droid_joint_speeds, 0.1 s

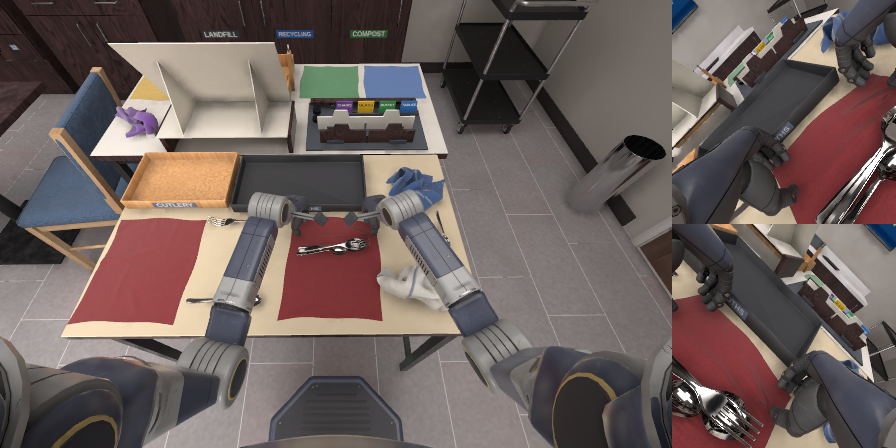R joints 20 26 -47 74 10 -58 14, 560 -98 19, -3 -1 -100, 98 21 -3, 25, tips 15 27 124, 21 67 125, 4 67 125, -12 67 122, -28 70 109. L joints -9 20 -3 74 1 -59 0, 560 100 19, -3 1 -100, -98 21 3, 34, tips 15 -23 124, 21 -72 125, 4 -72 125, -13 -72 122, -28 -74 110. Torso joints 708. Base. Head 0 56. Camera 105 0 707, 56 0 -83, 0 -100 0

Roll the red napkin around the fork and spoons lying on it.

[0.00, 0.00, 0.00, 0.00, 0.00, 0.00, 0.00, 0.64, 0.000, -0.014, 0.000, 0.000, 0.011, 0.000, 0.000, 0.012, 0.000, 0.000, 0.011, 0.000, 0.005, 0.014, 0.000, 0.00, -0.01, 0.00, -0.03, 0.00, 0.04, 0.00, 0.59, -0.001, 0.016, 0.000, 0.000, 0.000, 0.000, 0.000, -0.010, 0.000, 0.000, -0.011, 0.000, 0.000, -0.009, 0.000, 0.000, 0.000, 0.000, 0.00, 0.00, 0.00]
